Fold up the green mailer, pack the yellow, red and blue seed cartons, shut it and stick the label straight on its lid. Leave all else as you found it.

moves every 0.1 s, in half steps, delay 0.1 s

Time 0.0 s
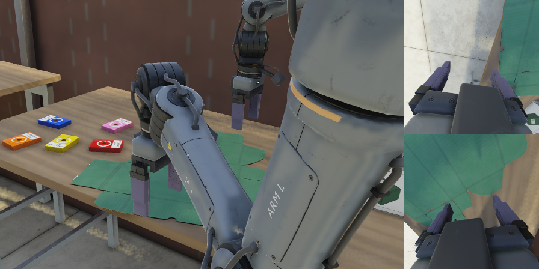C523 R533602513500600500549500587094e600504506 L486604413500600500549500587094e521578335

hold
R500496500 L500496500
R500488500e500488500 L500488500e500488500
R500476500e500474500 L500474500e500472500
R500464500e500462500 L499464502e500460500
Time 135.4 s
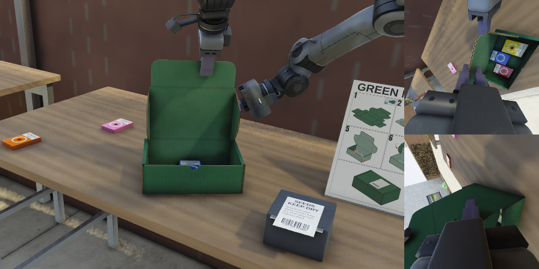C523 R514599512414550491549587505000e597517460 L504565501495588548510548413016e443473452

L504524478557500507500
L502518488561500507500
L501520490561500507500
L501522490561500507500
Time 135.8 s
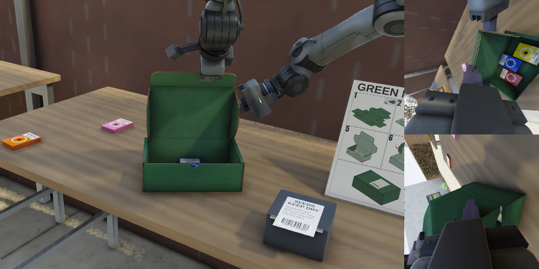C523 R514599513414550491549587506000e597517460 L505568497492563578506578438002e447480452

L500524494561500507500
L500524494555500507540
L500534494533498503540
L502542494510498501540
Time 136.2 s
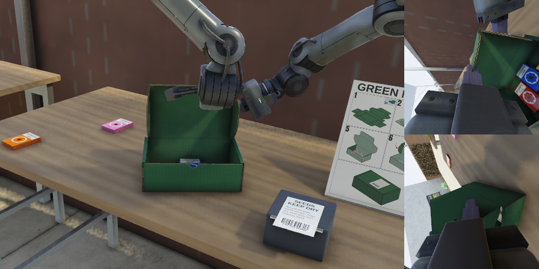C523 R514599512414550491549587506000e597517460 L505573495490522597503598478002e459495449

L500538494497500501540
L500522494494500500540
L499506502494498500538
R501500498 L501508498492498499500
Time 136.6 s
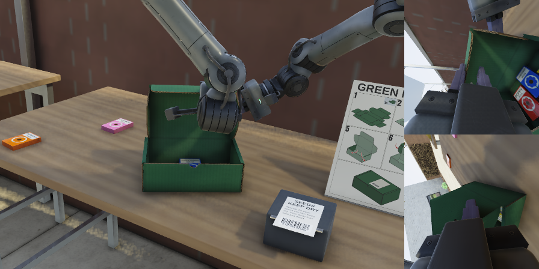C523 R514599512414550491549587505000e597517460 L505578494490515598502599485037e464500447

R501502490 L502530475481500500500
R502502482 L504552453467500497500
R504504478 L506560441455500495500
R502506475 L507560439447500494500e480494502
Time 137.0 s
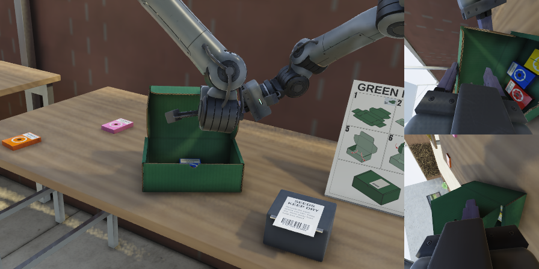C523 R515599511414550491549587506000e599518459 L506584489490528595503596472061e462501446

R502508475 L505556443446500496500e485488505
R504510476 L506554447451500495500e492484506
R504514478 L506552453461500497500e501490504
R502516482 L505552461471500498500e504502499
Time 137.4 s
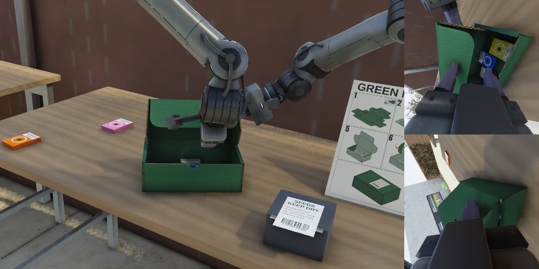C523 R515600506414550492549587505000e603520456 L507596476492561579507579440061e458499447

R502516484 L504554470484500498500e501518492
R501518485 L504554478e505526487
R500518487 L502552484e509526486
R501516490 L502548488e509526486
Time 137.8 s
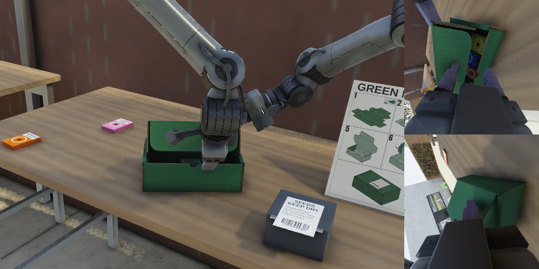C523 R515604502414550491549587505000e603522454 L508608468492570571508571430060e460504444

R501516492 L501542492e510522489
R500514494 L500536494e508520490
R501510496 L501522498e503512492
hold
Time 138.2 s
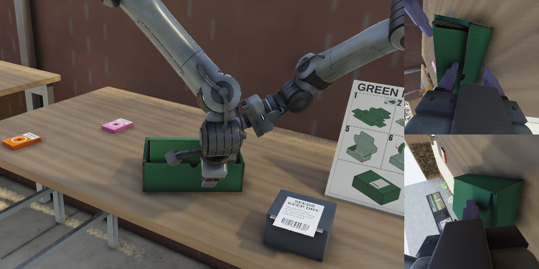C523 R515606501414549491549587505000e603523453 L508616466493571571508571430060e461508442

R501502498
hold
L496496501
R500508494 L484474479494500500500
